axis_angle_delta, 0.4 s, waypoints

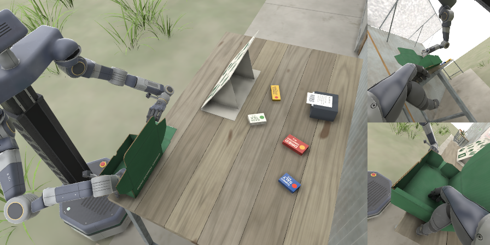R 477 -83 840, -10 -5 -99, -2 100 -5, 87, tips 15 -4 125, 21 98 126, 5 97 124, -13 98 122, -28 98 105. L 357 316 757, 16 -81 -57, -11 56 -82, 64, tips 15 -7 125, 21 -86 125, 4 -87 125, -12 -87 122, -28 -89 109. Base. Camera 1052 -436 1922, -35 54 -76, 89 45 -9

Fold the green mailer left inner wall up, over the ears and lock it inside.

right position: 0.1 -0.1 -0.7; rotation: -0.92 0.38 0.12 0.7; gripper: 8.6; thumb: 0.0 0.1 -0.1; index: 0.0 -0.1 0.1; middle: -0.2 0.0 0.2; ring: 0.0 -0.1 0.0; little: 0.0 0.0 0.0
left position: 2.0 -3.3 3.8; rotation: -0.99 -0.16 -0.04 3.0; gripper: 6.5; thumb: 0.0 -0.1 0.0; middle: 0.0 0.0 0.0; ring: 0.0 0.0 0.0
base: 0.0 0.0 0.0
